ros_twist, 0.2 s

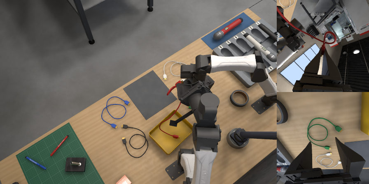R 278 15 904, -4 -9 -100, -1 100 -8, 75. L 277 222 1231, 90 -38 -23, 42 54 73, 9. Camera 8 553 2045, 38 -21 -90, -56 -82 -4

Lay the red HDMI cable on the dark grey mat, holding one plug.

right_twist: {linear: {x: 0.000, y: 0.000, z: 0.000}, angular: {x: 0.00, y: 0.00, z: 0.00}}
right_gripper: {position: 0.075}
left_twist: {linear: {x: 0.045, y: 0.002, z: 0.216}, angular: {x: -0.29, y: -0.63, z: 0.08}}
left_gripper: {position: 0.000}
